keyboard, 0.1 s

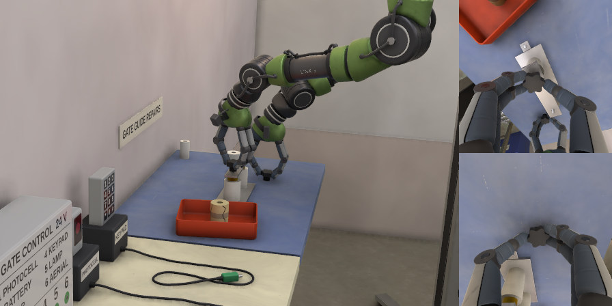R 125 608 1967, 0 100 0, 98 0 -20, 25, tips 0 -20 143, 12 21 146, -12 23 146. L 31 527 1780, 1 100 0, -73 0 68, 24, tips 0 20 144, 12 -22 146, -12 -20 146. Base. Camera 633, 1 27 96, 100 -4 0

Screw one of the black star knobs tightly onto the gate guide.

R> x15 L> x15
